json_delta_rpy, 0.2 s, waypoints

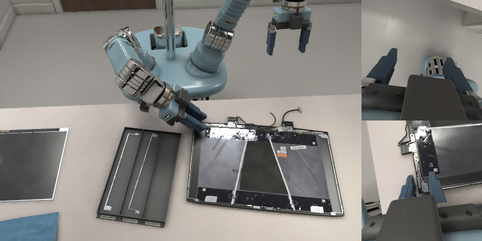R 665 24 20, 16 72 -68, 97 -24 -2, 28. L 459 320 75, 25 0 -97, -1 -100 0, 90. Camera 1211 -85 716, -62 6 -78, 12 99 -1

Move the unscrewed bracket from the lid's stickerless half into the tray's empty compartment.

{"right": {"position": {"x": -0.1, "y": 0.4, "z": -0.4}, "rotation": {"roll": 0.0, "pitch": 0.1, "yaw": 0.0}, "grip": 0.16}, "left": {"position": {"x": -0.2, "y": 0.6, "z": 0.2}}}
